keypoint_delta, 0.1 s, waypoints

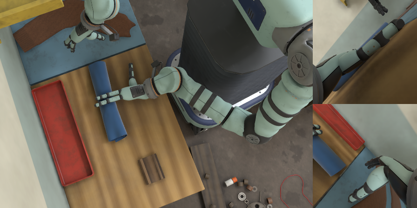R -211 1099 425, 10 99 3, -94 10 -31, 81, tips 13 -11 103, 18 89 104, 3 90 105. L -122 1192 265, -53 83 -18, 79 55 26, 81, tips 102 -1 26, 23 -124 77, 4 -129 85. Base. Camera 1174, 0 98 21, 100 0 0

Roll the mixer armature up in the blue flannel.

R502500501496502498496499498t500500500i500500500m500500500 L478502492499497500505504502t500501501i500505507m500500500 B500500500
